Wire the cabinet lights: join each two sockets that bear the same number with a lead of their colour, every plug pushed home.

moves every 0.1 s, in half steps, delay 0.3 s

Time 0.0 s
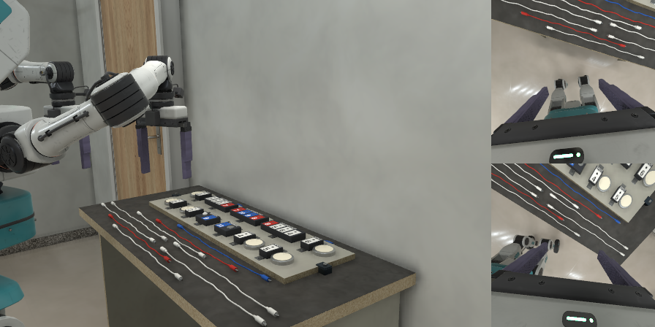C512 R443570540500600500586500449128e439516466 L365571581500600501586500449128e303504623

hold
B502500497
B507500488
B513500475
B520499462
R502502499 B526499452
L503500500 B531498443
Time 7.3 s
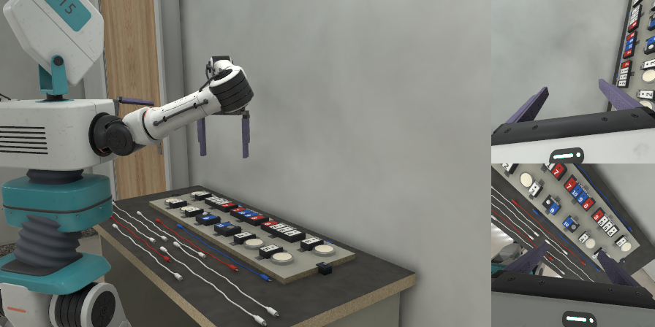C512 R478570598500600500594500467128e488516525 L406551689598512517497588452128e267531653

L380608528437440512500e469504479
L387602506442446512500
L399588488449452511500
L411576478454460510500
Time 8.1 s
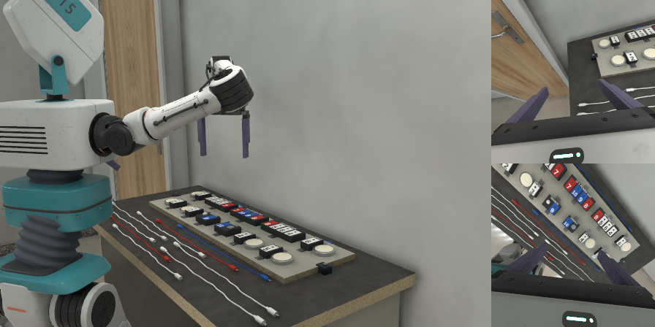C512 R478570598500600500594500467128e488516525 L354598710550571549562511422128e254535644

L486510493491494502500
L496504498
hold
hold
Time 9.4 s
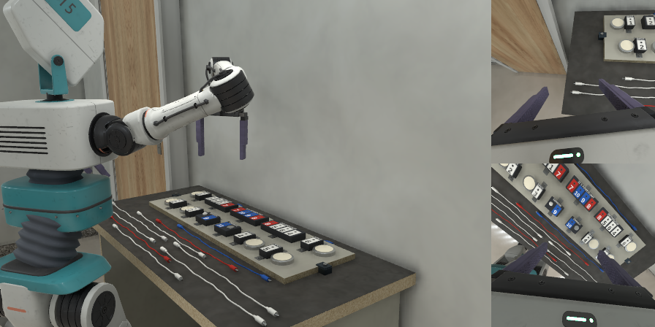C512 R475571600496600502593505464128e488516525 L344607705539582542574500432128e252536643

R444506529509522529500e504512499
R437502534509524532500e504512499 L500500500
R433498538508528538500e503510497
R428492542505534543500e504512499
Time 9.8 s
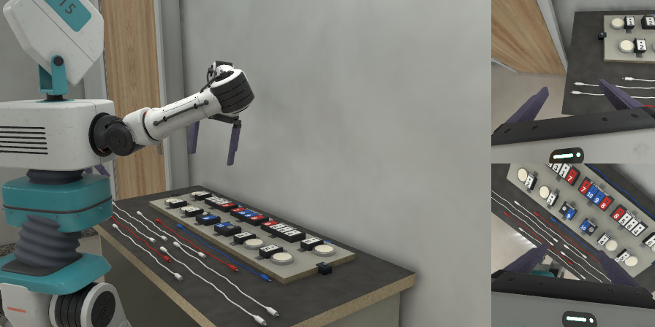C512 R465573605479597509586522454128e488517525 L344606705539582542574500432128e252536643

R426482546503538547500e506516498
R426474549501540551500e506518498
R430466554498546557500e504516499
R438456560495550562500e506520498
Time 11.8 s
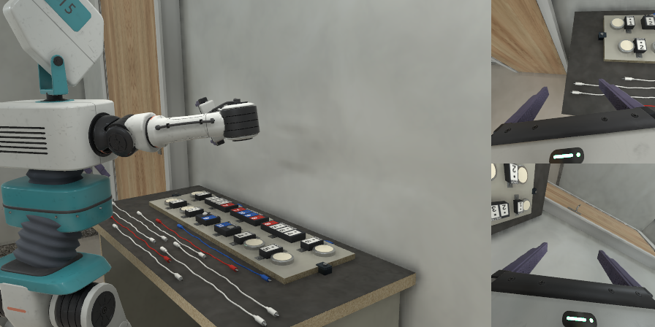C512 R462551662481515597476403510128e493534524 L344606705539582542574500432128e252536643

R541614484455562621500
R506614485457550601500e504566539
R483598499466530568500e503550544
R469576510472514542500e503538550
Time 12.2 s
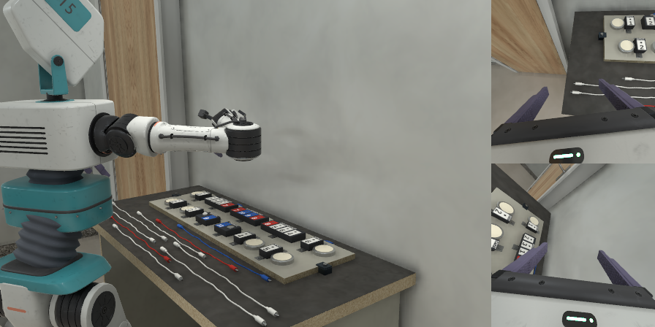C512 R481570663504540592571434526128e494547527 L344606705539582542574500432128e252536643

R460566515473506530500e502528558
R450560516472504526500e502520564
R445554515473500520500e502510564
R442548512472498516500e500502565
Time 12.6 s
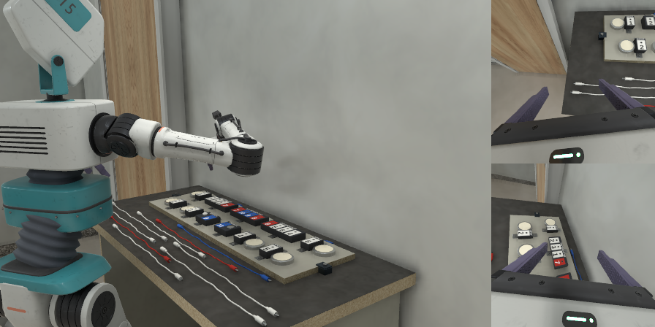C512 R478588663497561579596479519128e495558536 L344606705539582542574500432128e252536643

R444542508471498512500e498494567
R449536504470498507500e497484568
R456528500471498503500e494478568
R463522497470498499500e493472563
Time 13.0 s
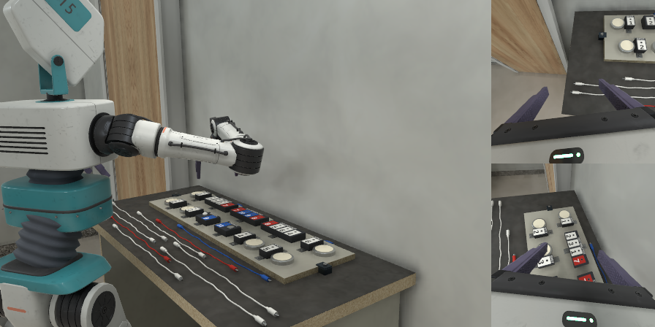C512 R465601666486577563598502520128e495561550 L344606705539582542574500432128e252536643

R472518492472500495500e492462559
R481512490472502492500e489460556
R493506488474502488500e487458553
R503500487474502485500e486452548
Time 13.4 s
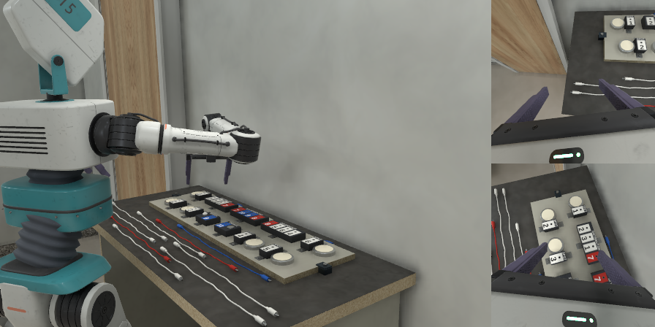C512 R456607666484588544598507520128e494556565 L344606705539582542574500432128e252536643

R514494486477506482500e485446541 Le500502500
R521488485479508481500e482446538
R527482482480508480500e483446530
R532480479480510480500e482446525
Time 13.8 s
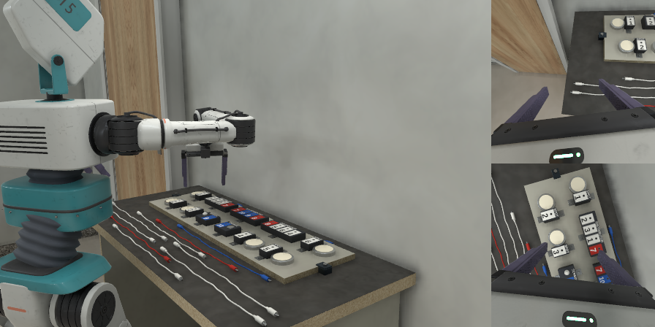C512 R455608663494596526598501517128e491547576 L344606705539582542574500432128e252536643

R536482472480512480500e483450520
R537486463480512480500e485456513
R536490459482512481500e486460509 Le503492500
R536488459483512483500e488464505
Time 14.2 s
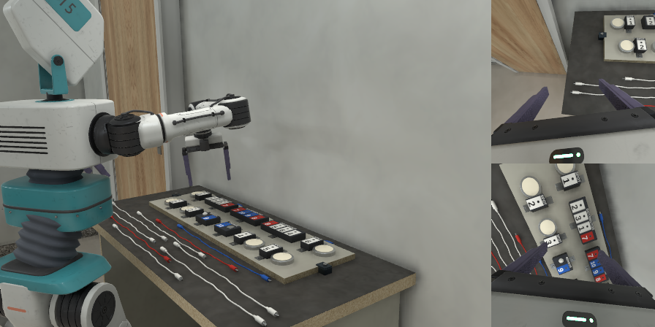C512 R460605660509599513599490512128e487535583 L344606705539582542574500432128e252536643

R535486460484512484500e488466505
R532486463484512484500e488470505
R530486467488512486500e490474503
R528486471490510488500e492476499
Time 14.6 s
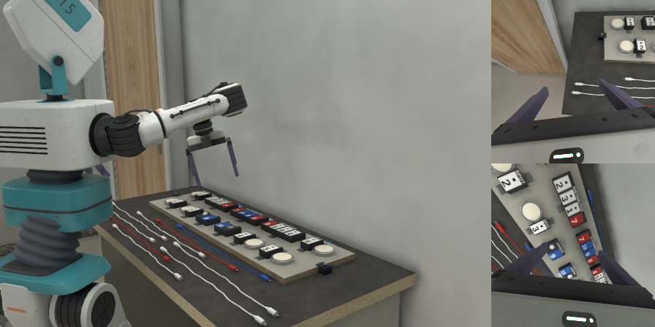C512 R468602651523597499597477505128e484526585 L344606705539582542574500432128e252535643

R525484474491508489500e491480502
R519486479492508491500e493484501
R514490483494506492500e494486500
R512492487496504495500e496488498
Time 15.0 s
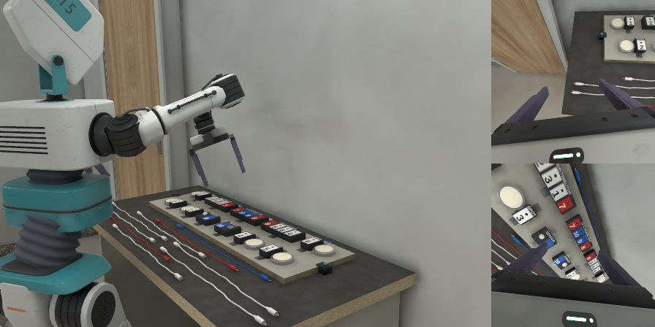C512 R475599644533594487594467499128e482520585 L344606705539582542574500432128e252535643

R509494492497504497500
hold
hold
R535504476490492501460
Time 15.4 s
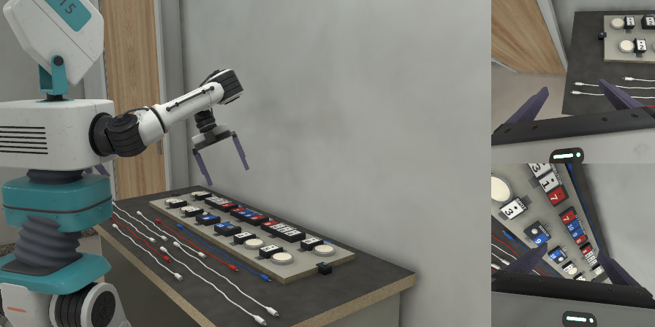C512 R479596640537591481592462496128e481517585 L344606705539582542574500432128e252535643

R571506454480486501460
R587506445477484501460
R584506448478484502460e520510468
R584506448476484502460e517508470
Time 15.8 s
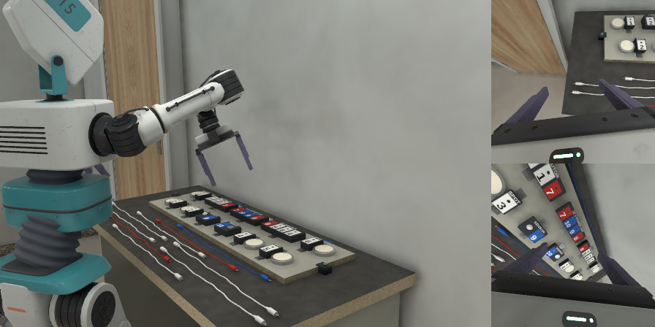C512 R484597636538590478592461501128e482517584 L343606705539582542574500432128e252535643

R584504448476484502460e515510474
R584506448477484501460e518520472
R584506448477484501471e518526469
R583506446477484501500
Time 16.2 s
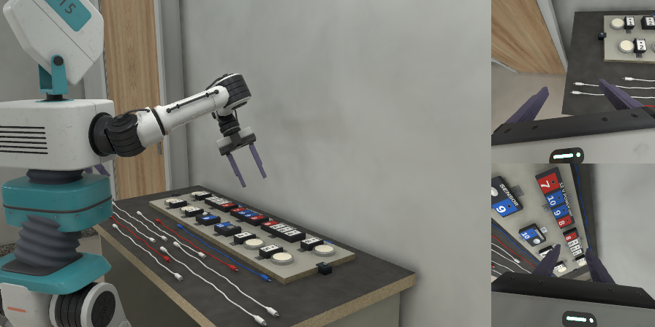C512 R501598626539586468592464517064e487520576 L344606705539582542573500432128e252535643

R584504448477484501500e513524476
R584504448477482501500e515530477
R584506448476482502500
R581512447477484501500e510526484
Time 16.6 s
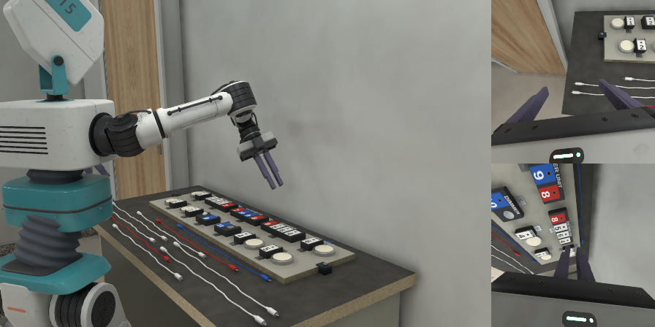C512 R521599613543580458589471535015e490524570 L344606705539582542574500432128e252535643

R580518449477484501500e508526485
R579528452477482501500e509538489
R576542454477482501500e508544494
R563560460477484501500e503546503
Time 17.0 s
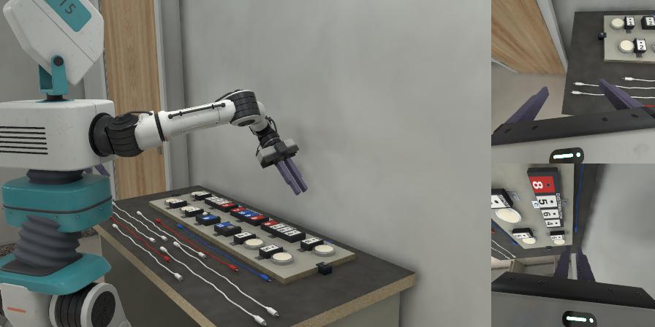C512 R540601601547572449584480550015e493530565 L344606705539582542574500432128e252535643

R550574469477484501500e499548517
R531586481478484502500e495556525 Le501502502
R518588490483484501500e492552531
R507566496490490501500
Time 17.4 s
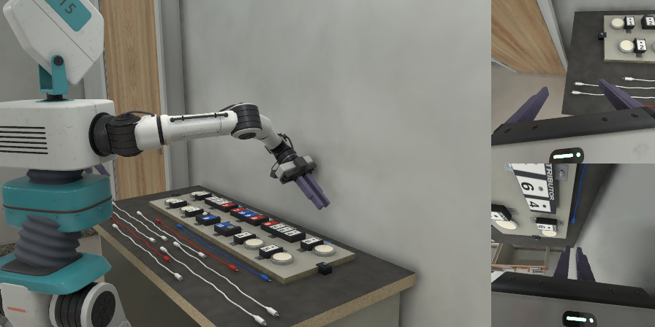C512 R555612592552564443578492562015e494539565 L344607705539582542574500432128e252535643

R501534502497496500500
R498512501
R498504501
hold
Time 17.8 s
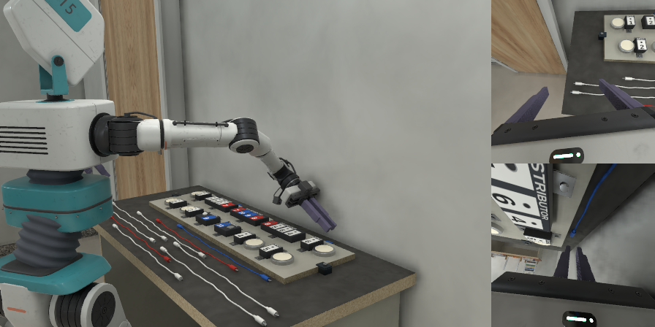C512 R559628590557557441572500569015e493550571 L344607705539582542574500432128e252536643

hold
R500500500
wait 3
R500516500
R500532500
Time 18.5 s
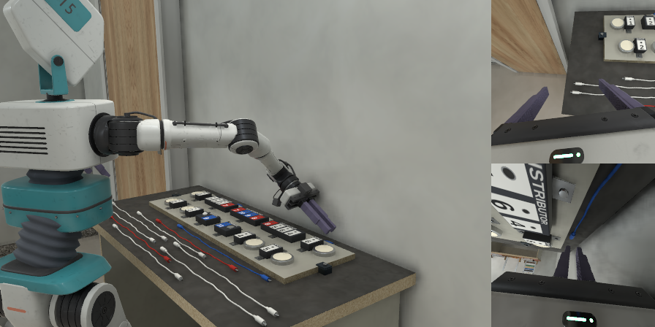C512 R559629590557558441572500570015e492551571 L344606705539582542574500432128e252536643

R498532501
R500522503
hold
R501504502
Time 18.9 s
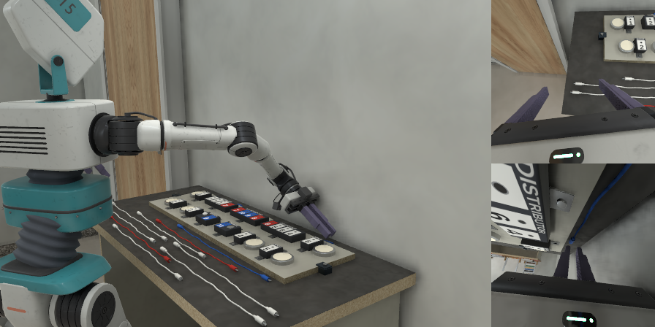C512 R559632590557558441572500570015e492553573 L344606705539582542574500432128e252536643

R505502503500494500500
R509502508500488500500
R512500508500486500500
R512500508500488500500
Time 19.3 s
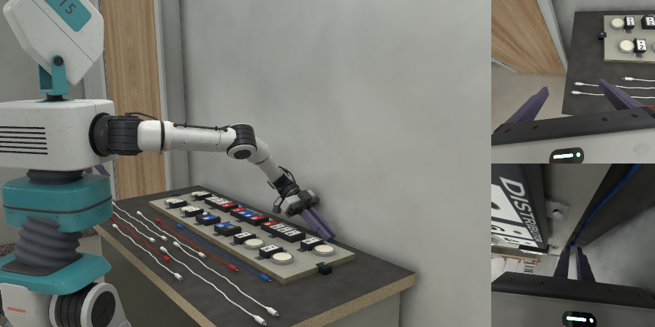C512 R559635590557558442571500570016e491555574 L344606705539582542574500432128e252536643

R509498505500492500500
R504496502500498500500e502504493
R497486497500508500500e500508497
R494478492500518500500e496502511
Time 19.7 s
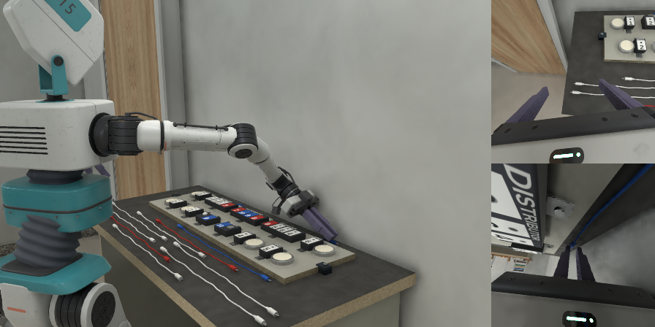C512 R561635592562557447565500576016e492554572 L344606705539582542574500432128e252536643

R496482493500516500500
R500490497500512500500
hold
hold
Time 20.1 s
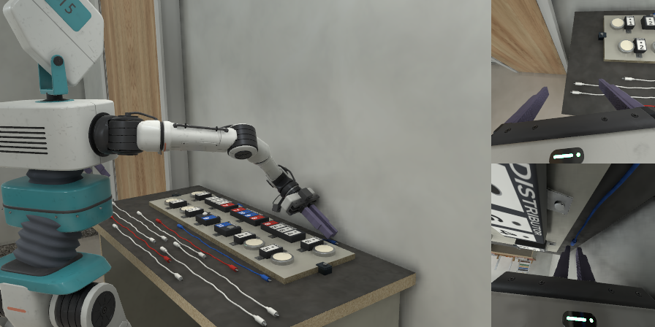C512 R560632591560557443569500573015e492554572 L343606705539582542574500432128e252536643

hold
hold
hold
hold
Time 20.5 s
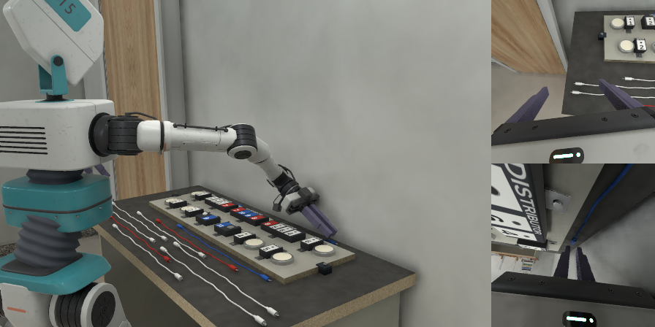C512 R560632591560556442570499571015e492554573 L344606705539582542574500432128e252536643

R503454500501502504508
R503410500501498504500
R498392501501494504500
R495400504500490503500
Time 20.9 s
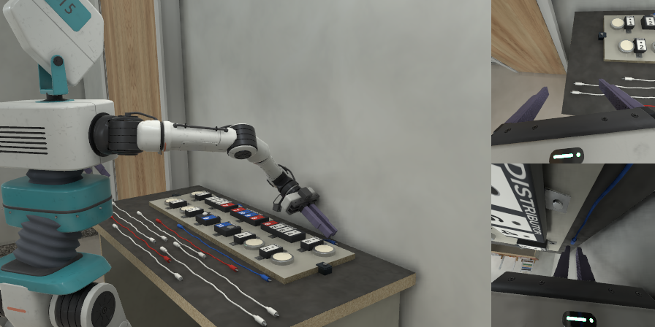C512 R560632591560556442570499572015e492554573 L344606705539582542574500432128e252536643

R490420513500488500500
R485452520500486500500
R487514519498486501500
R492572512498486501500e499518508
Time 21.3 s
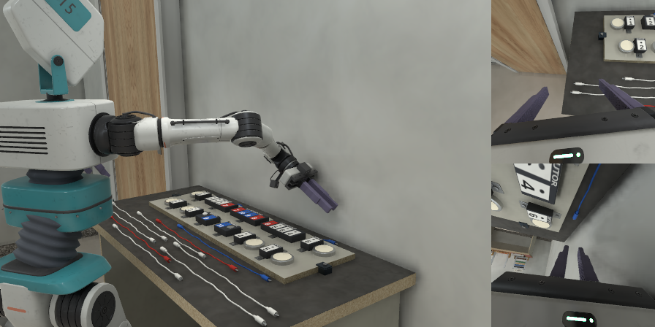C512 R560612592563557447565500576023e495544562 L344606705539582542574500432128e252536643

R497600505500486500500e497524513
R498596501500486500500e497526513
R497568500500490500500
R498536501
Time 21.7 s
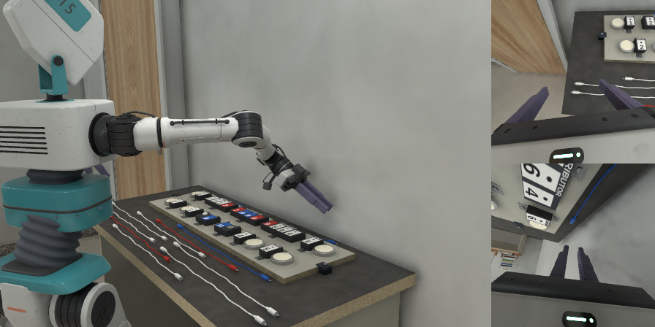C512 R557616595568557455555500584023e496544559 L344606705539582542574500432128e252536643

R498514501
hold
hold
hold
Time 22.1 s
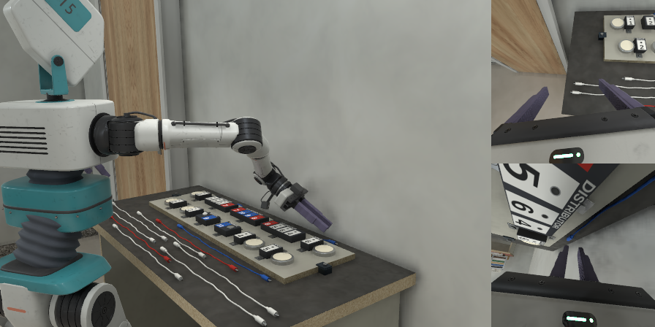C512 R557629595571557459550500587023e495549562 L344606705539582542573500432128e252536643

hold
R502458499500502500497
R502418499500506500500
R502402499500508500500
R503408495499510498500
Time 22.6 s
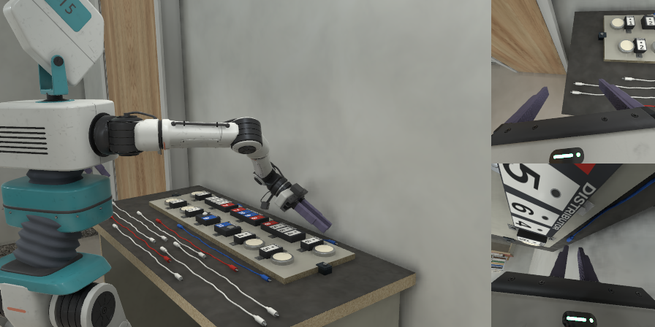C512 R557628595571557459550500587023e495549562 L344606705539582542574500432128e252536643

R511436485499512498500
R517474480500514500500
R516528481500512500500e498506523
R508574491499510498500e495520544
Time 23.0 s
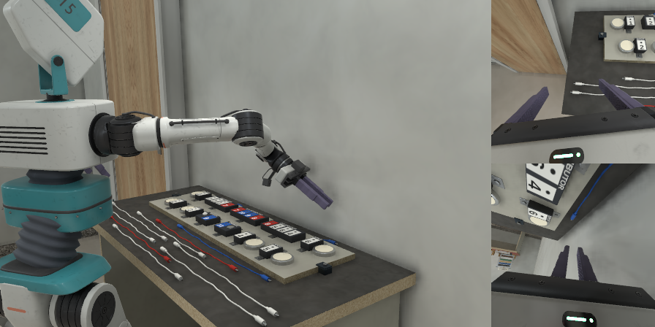C512 R558608595568558455555499583020e496543557 L344606705539582542574500432128e252536643

R505596496499510498500
R502592499500510500500
R500564500
R500534500500502500500
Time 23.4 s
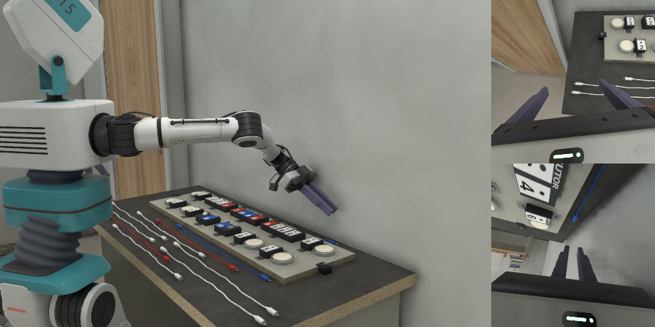C512 R560617591564557449563500578020e495544561 L344607705539582542574500432128e252536643

R500514500
hold
hold
hold
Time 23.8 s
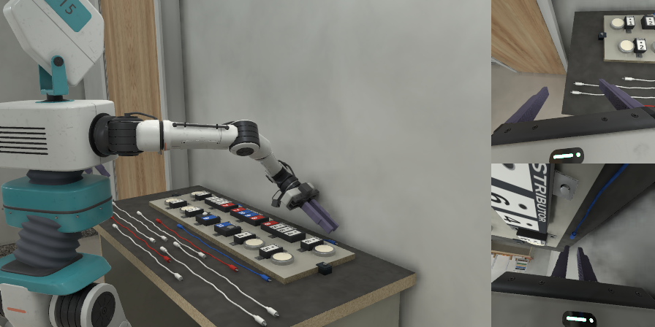C512 R561629591562557446566500575020e493551569 L344606705539582542574500432128e252536643

hold
R497510497
R495520494
R497520497
R500514500
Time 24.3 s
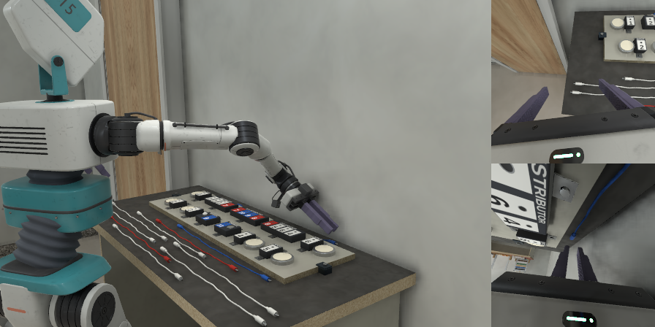C512 R561629591562557446566500575020e493552569 L344606705539582542574500432128e252536643

R500514500
R500518500
R500520500501500502500
R500518500
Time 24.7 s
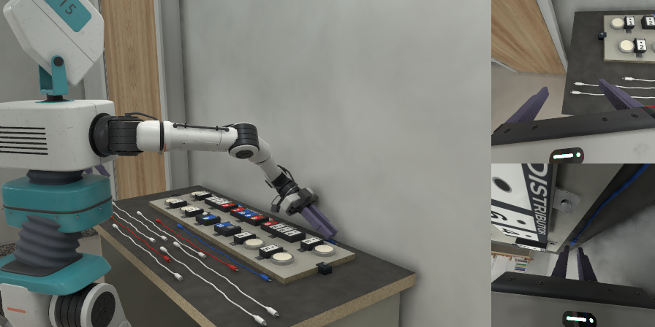C512 R560633591562557446566500575020e493553569 L344606705539582542574500432128e252536643

R500510500
hold
hold
R500500500500500500480
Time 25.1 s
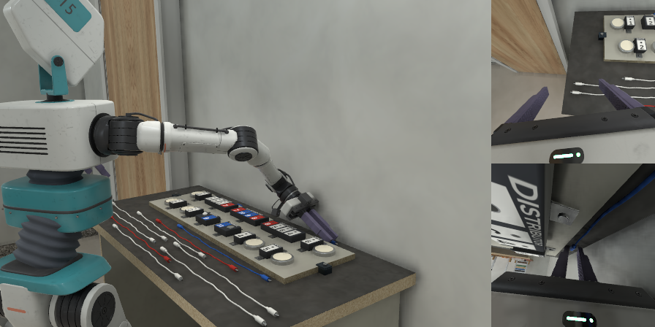C512 R560637590561558446566500575020e492555571 L344606705539582542574500432128e252536643

hold
hold
hold
hold
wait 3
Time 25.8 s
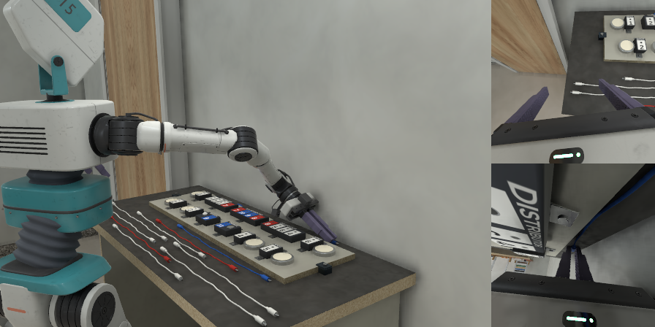C512 R560637591562558446566500575011e492556571 L344606705539582542574500432128e252536643

R499468498504502502500
R497436500509504505500
R494420502519508510500
R487418503526512512500
R478420505528514515500e511454441 Le500498500
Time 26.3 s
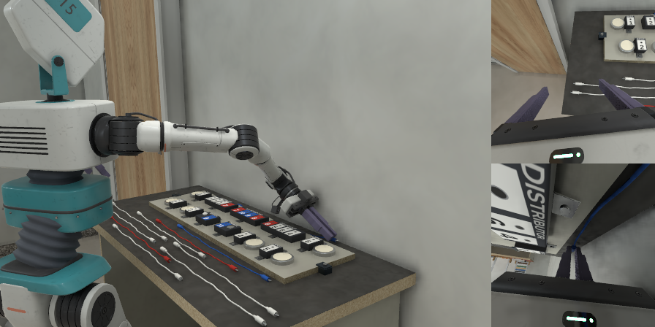C512 R560632591561559447566499575010e493554569 L344607705539582542574500432128e252536643

R468426509528514515500
R456434513528514515500
R448444515531514515500
R436456517531514515500
